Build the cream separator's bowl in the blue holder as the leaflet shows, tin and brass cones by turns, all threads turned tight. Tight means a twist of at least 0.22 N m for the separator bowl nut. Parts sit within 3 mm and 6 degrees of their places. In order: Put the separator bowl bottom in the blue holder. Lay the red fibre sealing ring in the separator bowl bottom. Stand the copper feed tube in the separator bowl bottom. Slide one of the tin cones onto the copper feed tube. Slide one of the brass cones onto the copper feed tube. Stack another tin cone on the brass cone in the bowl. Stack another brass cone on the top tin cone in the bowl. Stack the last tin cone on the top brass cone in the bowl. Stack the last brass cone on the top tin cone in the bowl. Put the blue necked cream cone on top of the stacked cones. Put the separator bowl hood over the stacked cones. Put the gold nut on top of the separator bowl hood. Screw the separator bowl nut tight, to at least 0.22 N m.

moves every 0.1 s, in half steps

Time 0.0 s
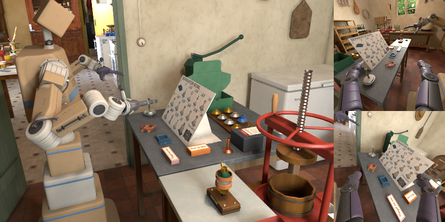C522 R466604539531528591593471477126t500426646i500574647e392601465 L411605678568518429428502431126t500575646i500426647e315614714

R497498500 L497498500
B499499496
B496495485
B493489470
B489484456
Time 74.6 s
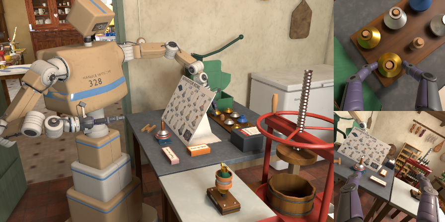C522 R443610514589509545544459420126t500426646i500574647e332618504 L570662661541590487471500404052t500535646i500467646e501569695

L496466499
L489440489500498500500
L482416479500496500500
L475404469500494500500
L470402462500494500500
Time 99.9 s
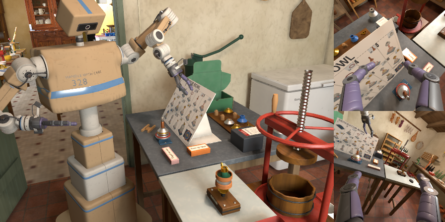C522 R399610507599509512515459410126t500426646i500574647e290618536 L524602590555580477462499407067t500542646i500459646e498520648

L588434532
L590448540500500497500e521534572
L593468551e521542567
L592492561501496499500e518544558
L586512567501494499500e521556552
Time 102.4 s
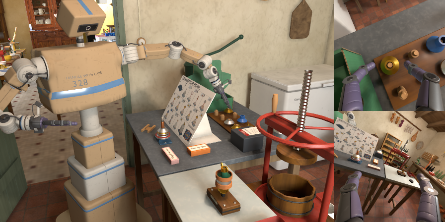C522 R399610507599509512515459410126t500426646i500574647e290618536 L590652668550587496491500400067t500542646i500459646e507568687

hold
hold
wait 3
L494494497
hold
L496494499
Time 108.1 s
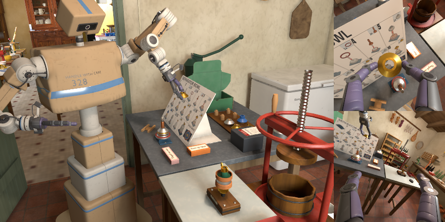C522 R399610507599509512515459410126t500426646i500574647e291618536 L512612590551586489479500402053t500536646i500466647e496521635

L429580494500508503500
L442576495500508503500
L453572498500506503500
L473552501500504503500
L486532503
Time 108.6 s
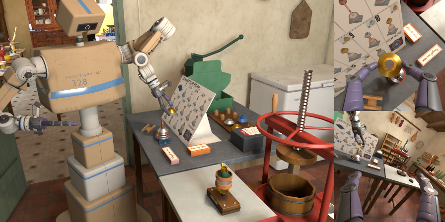C522 R399610507599509512515459410126t500426646i500574647e291618536 L498631589549586487473500404053t500536646i500466647e493531616

L494516503499502501500
L497506503
hold
hold
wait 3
L501500504
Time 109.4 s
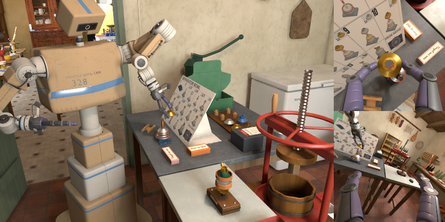C522 R399610507599509512515459410126t500426646i500574647e290618536 L497634589548587486473500404053t500536646i500466647e494533615

L503500506
hold
hold
hold
L487498499
L473498493
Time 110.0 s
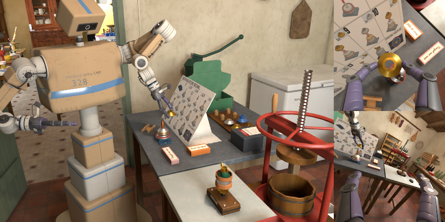C522 R399610507599509512515459410126t500426646i500574647e290618536 L497634589548587486473499404053t500535646i500466647e493533614

L458502486
L449506483e455504449
L462522487501500501500e463514455
L479536496e478532463
L494546500e496542473
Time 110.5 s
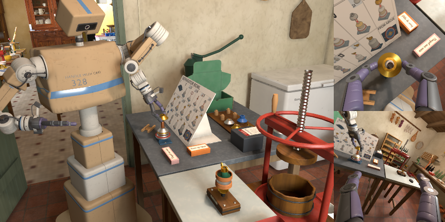C522 R398610507599509512515459410126t500426646i500574647e291618536 L488638585548587487473500404053t500536646i500466647e485536603

L499548501e499548476
L500548503e503550480
L499544504
L499538504
L500528503
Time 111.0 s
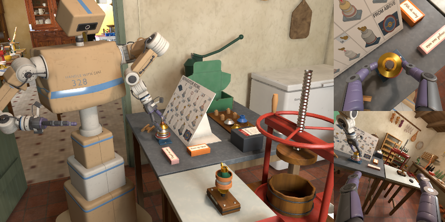C522 R399610507599509512515459410126t500426646i500574647e291617536 L487651585548587487473500404053t500536646i500466647e485548598

L500514503
hold
L500498503
hold
Lt500491499i500513498
Lt500497500i500505500
Lt500501500i500499500
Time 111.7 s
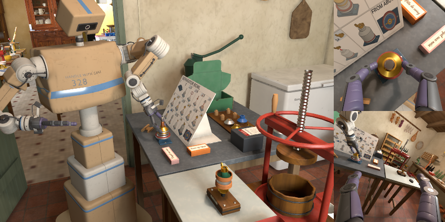C522 R399610507599509512515459410126t500426646i500574647e291618536 L487653585548587487473500404054t500536646i500466647e485550598

Lt500503500i500497500
Lt500504500i500496500
hold
Li500497500
hold
L500496503t500502500i500497500
L503484503499500499500
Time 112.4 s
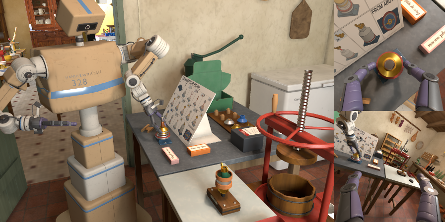C522 R399610507599509512515459410126t500426646i500574647e291618536 L487653585548587487473500404064t500541646i500460647e485550598

L508468503
L524442504500500497500
L541420507500500497500
L554408509499500496500
L559406509499500496500
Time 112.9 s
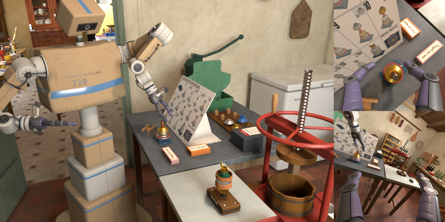C522 R399610507599509512515459410126t500426646i500574647e291618536 L495637586550586486472500404066t500542646i500459647e490536608

L564406507499498496500e522430591
L564408507499498496500
L565408509499500496500
L569410510500500494500
L573414515
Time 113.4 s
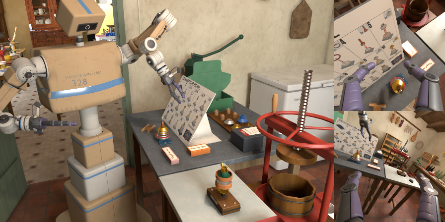C522 R398610507599509512515459410126t500426646i500574647e290618536 L512613587553584485473500404066t500542646i500459647e496522633

L576420517499500496500
L582426523499500496500
L586434527499502496500e507498567
L592450536
L597464544500504497500
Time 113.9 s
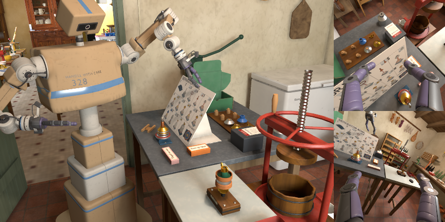C522 R399610507599509512515459410126t500426646i500574647e291617536 L537595594554583484472500404066t500542646i500459647e499520654

L596488551501504499500e529546561
L593508557501506501500e531558557
L586530564501508504500e531570560
L573546568501508504500e527576558
L556560568501508504500e521576552
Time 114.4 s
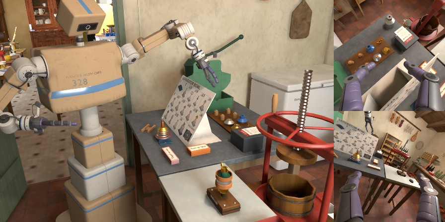C522 R399610507599509512515459410126t500426646i500574647e291618536 L560602609550585482466499406066t500542646i500459647e506536670

L546574567503510506500e517580548
L535584561504512507500e511578542
L529592558504510507500e507568533
L529594544503508506500e507556516
L534596534503508506500e510548499
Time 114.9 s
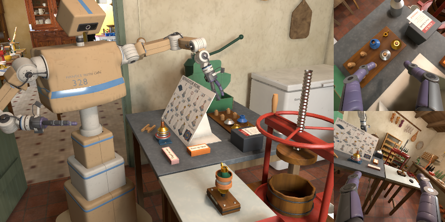C522 R399610508599509512515459410126t500426646i500574647e291618536 L569626623542589481458500409066t500542646i500459647e509554680

L538596519503508506500
L542596506501506504500
L542586495501506501500
L538574487501504501500
L526550486
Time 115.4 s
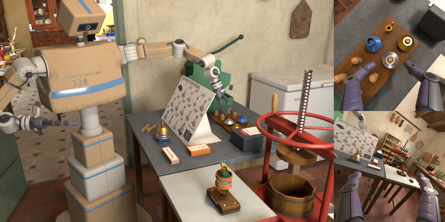C522 R399610507599509512515459410126t500426646i500574647e291618536 L580649624537591481454500411066t500542646i500459647e513563669

L516530487
L507512493
L501504496
hold
hold
hold
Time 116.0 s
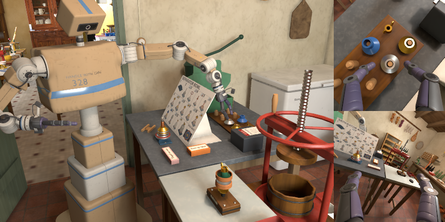C522 R399610507599509512515459410126t500426646i500574647e290618536 L582652623538591481454500411066t500542646i500459647e514565665

hold
hold
hold
L496496499
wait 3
L497506500
L497518500500502500500
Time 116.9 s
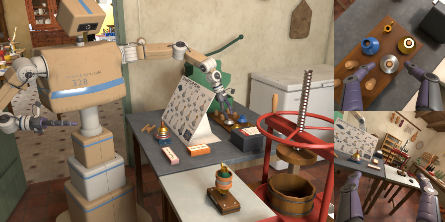C522 R399610507599509512515459410126t500426646i500574647e290618536 L582653622538591481454500411066t500542646i500459647e514565665

L497532500
L496540501
L496534501
L497524500
L497510500
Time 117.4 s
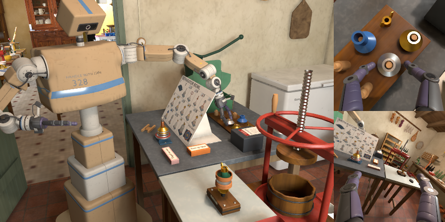C522 R399610507599509512515459410126t500426646i500574647e290618536 L582662622537591480453500412066t500542646i500459647e514570662

hold
hold
Lt500494500i500506500
Lt500498500i500503500
Lt500494500i500508499
Lt500495500i500505500
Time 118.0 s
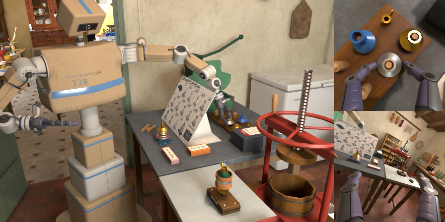C522 R399610507599509512515459410126t500426646i500574647e290618536 L582662622537591480453500412057t500537646i500464647e514571662

Li500505500
Lt500499500i500503500
Lt500495499i500510498
Lt500490498i500516497
L499494501t500488497i500518496
L497482500t500487497i500518496
L496464501
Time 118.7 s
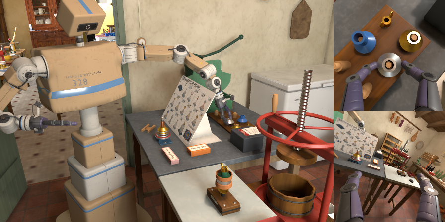C522 R399610507599509512515459410126t500426646i500574647e290618536 L582660622537591480453500412052t500535646i500466647e514570662

L490436499500502500500t500488498i500518496
L484410496500504500500
L477396491500506503500
L472392486500506503500
L468390479503508503500
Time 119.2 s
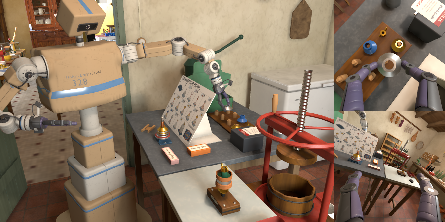C522 R399610507599509512515459410126t500426646i500574647e290618536 L577637620536591478450500414053t500535646i500466647e513560670

L465392476503508503500
L461394472503508503500
L458398472501508501500
L452398469501508501500e492450486
L446402466503508503500e489444480
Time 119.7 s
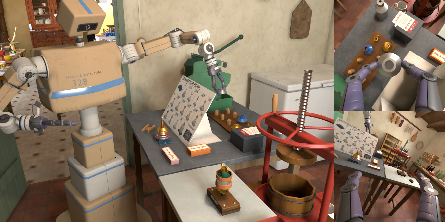C522 R399610507599509512515459410126t500426646i500574647e291618536 L566611612533591477443500418053t500535646i500466647e511548671

L439406464e485438479
L432414463e480436480
L422422461e476434481
L413438463e477442483
L405464461500496503500e479454484
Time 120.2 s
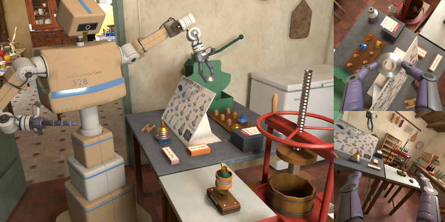C522 R399610507599509512515459410126t500426646i500574647e291618536 L547592603533592477442501418052t500535646i500466647e505533668

L398492460500492503500e483462480
L400522464501490501500e492478475
L404544468500490500500e499490467
L410562471499490501500e504498459
L415570474499490501500
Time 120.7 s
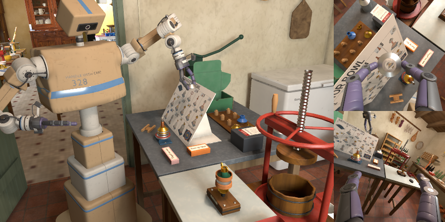C522 R399610507599509512515459410126t500426646i500574647e291618536 L523601594535591481450501413052t500535646i500466647e503527661

L420578476499488501500
L424580477497488500500
L427582480497490500500
L432582483499490499500
L441578486500488500500e488524400
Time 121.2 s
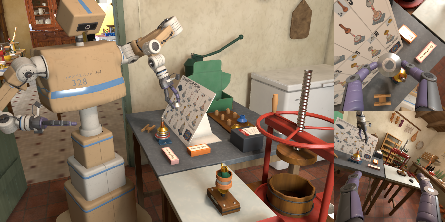C522 R399610507599509512515459410126t500426646i500574647e291617536 L504623588539591484459501409052t500535646i500466647e504531638

L452568488499490501500e485528414
L468550493499492501500
L483530497
L493516501
L497506503
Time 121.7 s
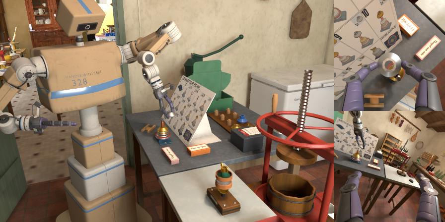C522 R399610507599509512515459410126t500426646i500574647e290617536 L498634587539591485464500407052t500535646i500466647e501536624

hold
L500498503499498499500
hold
L500498503500500500500
hold
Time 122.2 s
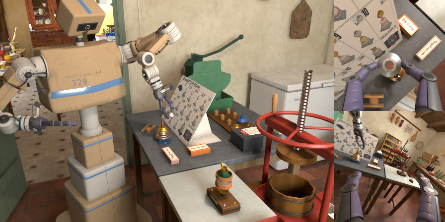C522 R399610507599509512515459410126t500426646i500574647e290617536 L498634587539591485464500407052t500535646i500466647e501536623

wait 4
L501498504
hold
hold
hold
L487500501
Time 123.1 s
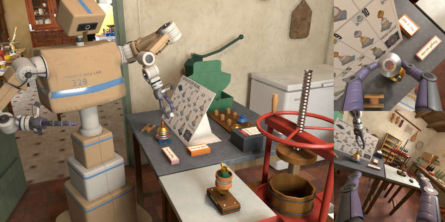C522 R399610507599509512515459410126t500426646i500574647e291617536 L498634587539591485464500407052t500535646i500466647e501536624

L473500498499500499500
L456502496
L446506494500500497500
L456520496
L475534500
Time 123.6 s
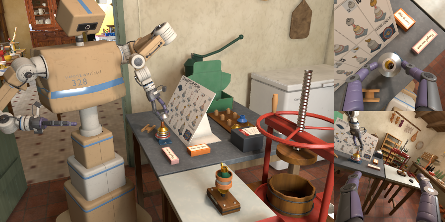C522 R399610507599509512515459410126t500426646i500574647e291617536 L489635585541590485464500407052t500535646i500466647e494537612

L492542503
L499546504
L500546503
L500542503
L500534503
